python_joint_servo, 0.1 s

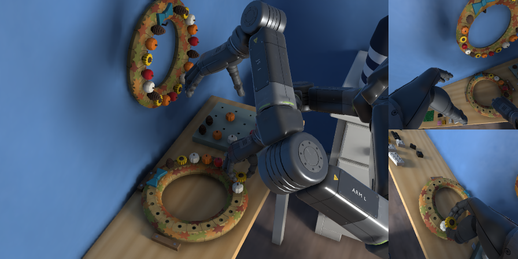R joints 69 35 -58 128 44 -97 58, 445 -79 124, -1 0 -100, 96 29 -1, 26, tips 15 26 124, 24 67 125, 6 66 125, -10 41 57, -22 41 52. L joints 137 9 -79 71 88 -102 62, 501 -13 481, 0 0 -100, -100 0 0, 96, tips 15 12 123, 21 -106 124, 4 -106 125, -13 -107 122, -28 -104 102. Torso joints 193. Base. Camera 315 853 1139, 21 -72 -66, -97 -23 -5
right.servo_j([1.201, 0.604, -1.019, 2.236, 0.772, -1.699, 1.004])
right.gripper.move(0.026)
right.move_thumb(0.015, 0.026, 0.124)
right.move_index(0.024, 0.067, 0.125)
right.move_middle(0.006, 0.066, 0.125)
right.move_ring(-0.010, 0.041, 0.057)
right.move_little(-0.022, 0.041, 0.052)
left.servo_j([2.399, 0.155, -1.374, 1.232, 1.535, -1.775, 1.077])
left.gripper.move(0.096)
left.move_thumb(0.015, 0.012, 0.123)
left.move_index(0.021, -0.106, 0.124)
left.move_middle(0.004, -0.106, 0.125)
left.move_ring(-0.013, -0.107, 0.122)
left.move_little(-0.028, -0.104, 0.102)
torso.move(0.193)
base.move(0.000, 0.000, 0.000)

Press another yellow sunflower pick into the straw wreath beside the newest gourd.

right.servo_j([1.190, 0.506, -1.087, 2.172, 0.672, -1.709, 1.051])
right.gripper.move(0.011)
right.move_thumb(0.016, 0.046, 0.118)
right.move_index(0.023, 0.057, 0.122)
right.move_middle(0.006, 0.057, 0.122)
right.move_ring(-0.010, 0.041, 0.056)
right.move_little(-0.022, 0.042, 0.051)
left.servo_j([2.399, 0.155, -1.374, 1.234, 1.536, -1.775, 1.078])
